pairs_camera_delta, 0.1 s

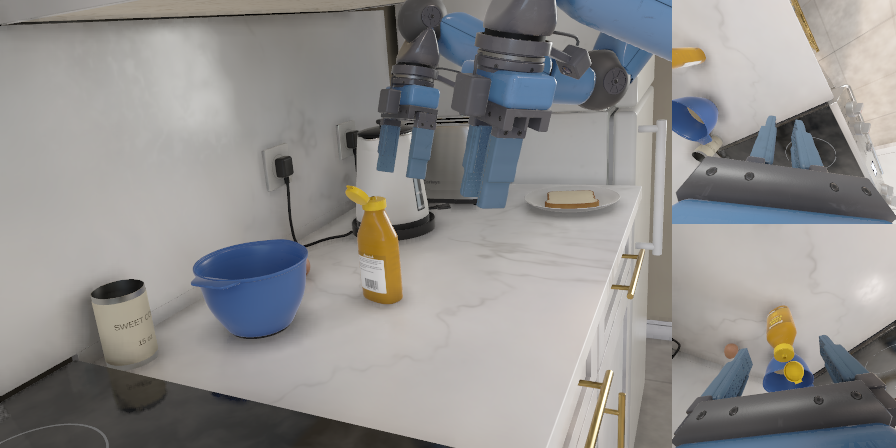R 100 -88 980, -13 98 13, 36 17 -92, 94. L 150 -34 643, -10 93 36, 31 38 -87, 24. Camera 408, -11 -95 -28

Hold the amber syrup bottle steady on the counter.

R: position x=+5 y=+12 z=+12 rotation rx=-4.0 ry=-4.2 rz=+7.0 | L: position x=-26 y=-10 z=+45 rotation rx=+2.5 ry=-3.0 rz=+5.6 grip=-24
